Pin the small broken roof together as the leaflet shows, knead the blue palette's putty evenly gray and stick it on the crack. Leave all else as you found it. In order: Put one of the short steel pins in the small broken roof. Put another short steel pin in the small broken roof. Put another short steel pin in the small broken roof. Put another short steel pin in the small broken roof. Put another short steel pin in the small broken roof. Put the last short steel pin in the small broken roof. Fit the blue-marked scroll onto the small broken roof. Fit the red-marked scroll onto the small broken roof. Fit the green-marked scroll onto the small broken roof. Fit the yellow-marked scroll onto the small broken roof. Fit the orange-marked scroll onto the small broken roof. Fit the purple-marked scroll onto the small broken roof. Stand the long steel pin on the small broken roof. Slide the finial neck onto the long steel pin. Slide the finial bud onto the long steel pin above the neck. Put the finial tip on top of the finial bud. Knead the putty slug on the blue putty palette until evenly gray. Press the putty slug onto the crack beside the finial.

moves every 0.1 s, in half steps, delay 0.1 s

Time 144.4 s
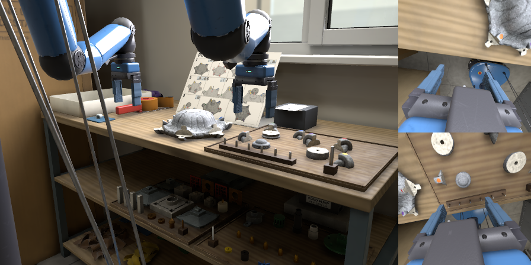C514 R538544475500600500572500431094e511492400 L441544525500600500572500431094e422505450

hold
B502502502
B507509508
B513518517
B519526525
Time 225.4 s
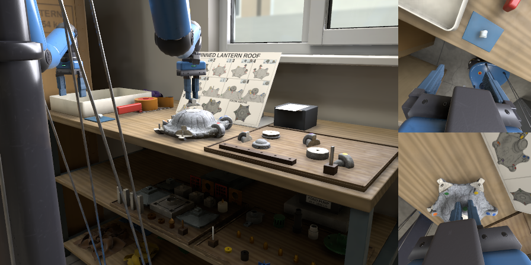C514 R492545554500600499590500544018e486492474 L379544572500600500590500456094e383505495

R407516530502462500500
R419518527500468500500
R444518519500478500500
R471518510502488500500
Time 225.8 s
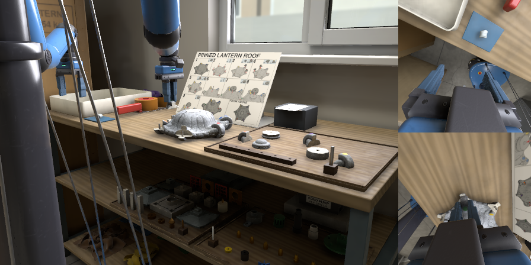C514 R472549560500600499575500566018e478488480 L379544573500600500590500456094e383505495

R490512503
R498504500500498502500
R500498500
hold
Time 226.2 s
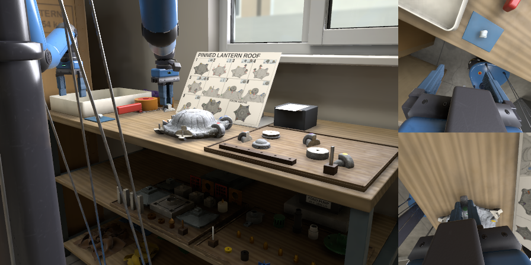C514 R470551561500600500572500569018e476486482 L379544572500600500590500456094e383505495

hold
hold
R509506491
R518512481
R522514478
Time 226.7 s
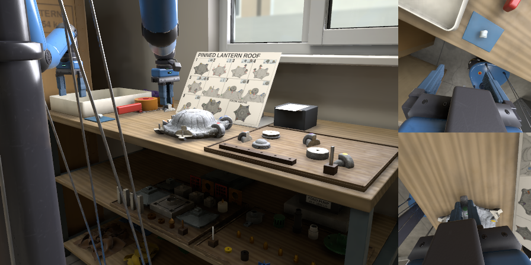C514 R471552560500600500572500569018e477488480 L379544573500600500590500456094e383505495

R522510480
R513508485
R505504494
R502506498
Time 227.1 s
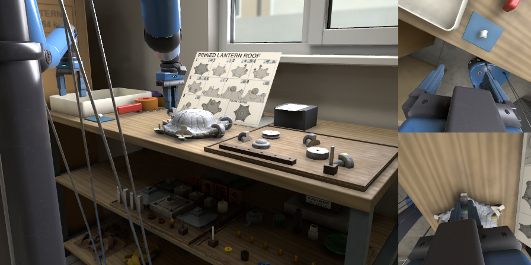C514 R475554556500600500572500569018e478490477 L379544572500600500590500456094e383505495

R500510498
R500512498
R500516500
R500516500
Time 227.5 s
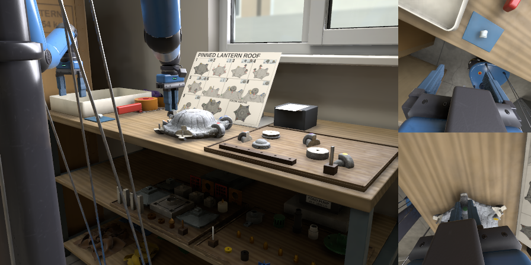C514 R475556556500600500572500569018e478491477 L379544573500600500590500456094e383505495

R500516500
hold
hold
hold
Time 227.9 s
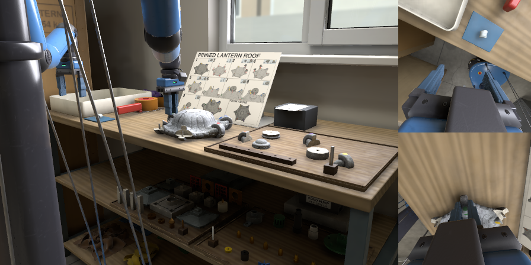C514 R475559556500600500572500569018e478490477 L379544572500600500590500456094e383505495

hold
R500500498500500500513
hold
hold
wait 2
